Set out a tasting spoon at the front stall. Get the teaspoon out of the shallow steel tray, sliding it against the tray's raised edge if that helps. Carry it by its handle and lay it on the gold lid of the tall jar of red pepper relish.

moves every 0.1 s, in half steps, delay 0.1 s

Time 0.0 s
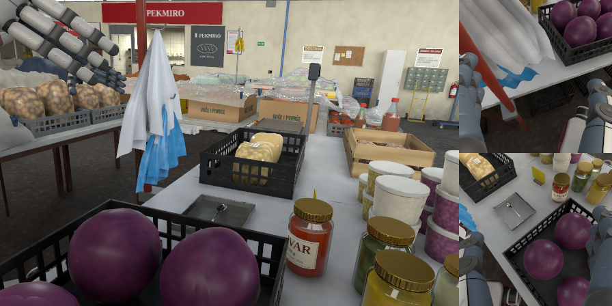C517 R449500360567559546556501417126t500425645i523574647m500574647r477574647e391528288 L404521470571546447436511424126t500576645i523426647m500426647r477426647e306468550

hold
Ri500503499r500503499
Ri500511495r500511495
Ri500517491r500517491
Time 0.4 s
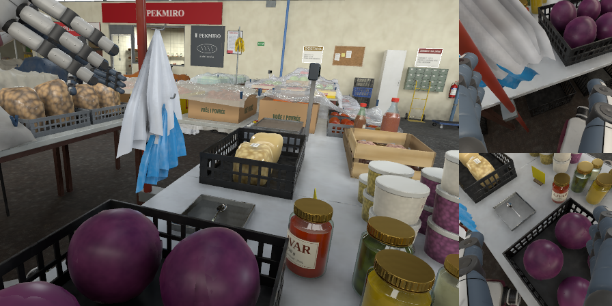C517 R449500360567559546556501417126t500425645i523575646m500574647r477575646e391528288 L404521470571546447436511424126t500576645i523426647m500426647r477426647e306468550

Ri500521487r500521487
Ri500517489r500517489
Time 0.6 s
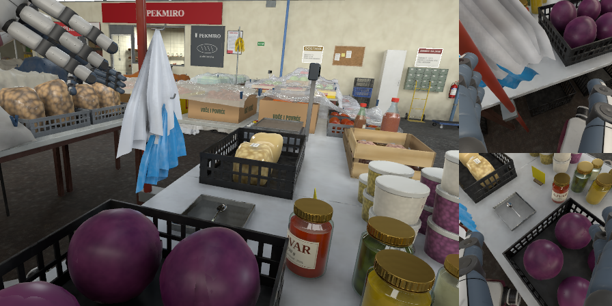C517 R449500360567559546556501417126t500425645i523582643m500574647r477582643e391528288 L404521470571546447436511424126t500576645i523426647m500426647r477426647e306468550

Ri500512492r500512492
Ri500508494r500508494
